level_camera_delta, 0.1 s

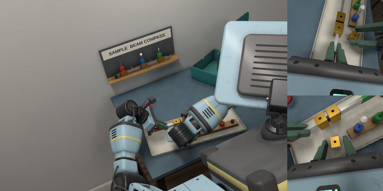R 21 862 771, 4 75 66, 100 1 -7, 44. L -49 843 821, 66 73 16, 22 1 -97, 7. Base. Camera 898, -11 62 78, 99 17 0

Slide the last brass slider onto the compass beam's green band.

R500500500500500500460 L500499500500500499493 B500500500
